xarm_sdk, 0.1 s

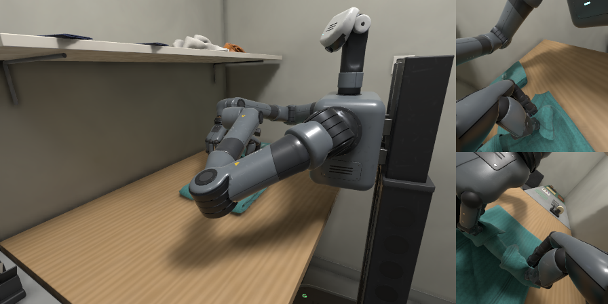R 521 -42 906, -1 0 -100, 9 100 0, 2, tips 16 34 124, 24 51 125, 6 53 125, -13 48 121. L 362 -26 907, -1 0 -100, 9 100 -1, 2, tips 15 -31 124, 24 -50 125, 6 -50 125, -13 -49 121. Base. Camera 27 836 1251, 43 -85 -31, -89 -45 -3
right.set_servo_cartesian([520.7, -41.7, 906.1, -179.7, -0.4, 174.8])
right.set_gripper_position(18)
right.move_thumb(15.7, 33.8, 124.0)
right.move_index(23.8, 51.3, 125.1)
right.move_middle(5.6, 53.4, 125.5)
right.move_ring(-12.7, 48.2, 121.3)
left.set_servo_cartesian([361.9, -26.3, 907.3, -179.7, -0.4, 174.6])
left.set_gripper_position(22)
left.move_thumb(15.3, -31.2, 123.5)
left.move_index(23.7, -50.1, 124.8)
left.move_middle(5.6, -50.3, 125.0)
left.move_ring(-12.7, -48.9, 121.3)
base.move(0.0, 0.0, 0.0)

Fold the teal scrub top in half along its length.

right.set_servo_cartesian([522.8, -23.4, 921.1, -179.8, -0.4, 174.8])
right.set_gripper_position(0)
right.move_thumb(22.9, 76.5, 101.9)
right.move_index(21.9, 26.0, 112.2)
right.move_middle(5.6, 38.9, 117.8)
right.move_ring(-12.1, 47.3, 121.4)
left.set_servo_cartesian([364.2, -9.3, 921.9, -179.9, -0.5, 174.6])
left.set_gripper_position(0)
left.move_thumb(22.3, -73.1, 103.3)
left.move_index(21.8, -24.9, 111.3)
left.move_middle(5.6, -35.9, 116.9)
left.move_ring(-12.1, -47.3, 120.5)
